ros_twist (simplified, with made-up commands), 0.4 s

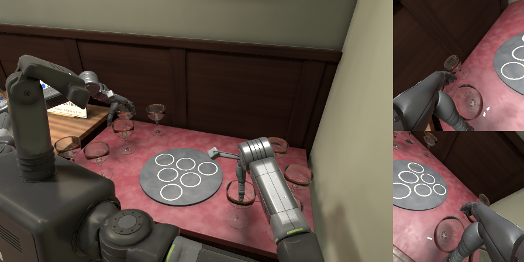R 448 -323 176, 0 0 -100, 94 34 0, 96, tips 15 -19 119, 21 112 121, 4 113 122, -13 114 118, -28 111 97. L 568 278 176, 0 0 -100, -99 17 0, 96, tips 15 19 120, 21 -112 120, 4 -113 122, -13 -114 118, -29 -111 97. Base. Camera -135 -477 742, 74 40 -54, 48 -88 1

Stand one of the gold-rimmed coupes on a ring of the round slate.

right_twist: {linear: {x: 0.001, y: -0.004, z: -0.069}, angular: {x: 0.00, y: 0.00, z: 0.00}}
right_gripper: {position: 0.096}
right_thumb: {thumb_x: 0.000, thumb_y: 0.015, thumb_z: 0.006}
right_index: {index_x: 0.000, index_y: -0.014, index_z: 0.006}
right_middle: {middle_x: 0.000, middle_y: -0.015, middle_z: 0.006}
right_ring: {ring_x: 0.000, ring_y: -0.013, ring_z: 0.006}
right_little: {little_x: 0.000, little_y: -0.013, little_z: 0.008}
left_twist: {linear: {x: -0.001, y: -0.001, z: 0.000}, angular: {x: 0.00, y: 0.00, z: 0.00}}
left_gripper: {position: 0.096}
left_thumb: {thumb_x: 0.000, thumb_y: 0.000, thumb_z: 0.000}
left_index: {index_x: 0.000, index_y: 0.000, index_z: 0.000}
left_middle: {middle_x: 0.000, middle_y: 0.000, middle_z: 0.000}
left_ring: {ring_x: 0.000, ring_y: 0.000, ring_z: 0.000}
left_little: {little_x: 0.000, little_y: 0.000, little_z: 0.000}
cmd_vel: {linear: {x: 0.000, y: 0.000}, angular: {z: 0.000}}
